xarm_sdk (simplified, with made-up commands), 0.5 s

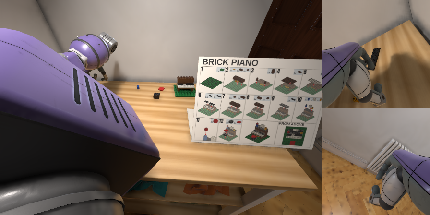R 454 -490 327, 0 0 -100, 76 -65 0, 7, tips 17 31 107, 18 63 108, 6 44 74, -10 40 66. L 170 775 68, 0 0 -100, 94 -35 0, 24, tips 16 -20 106, 16 -73 108, 6 -44 75, -10 -41 66. Base. Head 60 40. Camera 171 73 392, 38 66 -64, 87 -50 0
right.set_servo_cartesian([454.3, -490.5, 326.5, 179.7, -0.1, 49.7])
right.set_gripper_position(61)
right.move_thumb(17.4, 31.5, 106.5)
right.move_index(17.7, 63.1, 107.7)
right.move_middle(6.3, 43.6, 73.9)
right.move_ring(-10.0, 40.1, 65.6)
left.set_servo_cartesian([170.2, 775.2, 67.6, -179.8, -0.1, 69.7])
left.set_gripper_position(210)
left.move_thumb(16.4, -20.0, 106.1)
left.move_index(16.4, -73.5, 107.5)
left.move_middle(6.5, -44.0, 74.5)
left.move_ring(-10.4, -40.6, 65.6)
base.move(0.0, 0.0, 0.0)
head.move(59.9, 40.1)

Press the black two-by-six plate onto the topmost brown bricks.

right.set_servo_cartesian([454.3, -490.7, 326.6, 179.7, -0.1, 49.7])
right.set_gripper_position(57)
right.move_thumb(17.4, 32.3, 106.5)
right.move_index(17.6, 62.9, 107.5)
right.move_middle(6.3, 43.7, 74.2)
right.move_ring(-10.0, 40.3, 65.4)
left.set_servo_cartesian([170.4, 775.3, 67.5, -179.8, -0.1, 69.6])
left.move_thumb(16.4, -20.8, 106.4)
left.move_index(16.2, -73.6, 107.6)
left.move_middle(6.5, -44.0, 74.2)
left.move_ring(-10.4, -40.6, 65.7)
base.move(2.8, -1.0, 8.9)
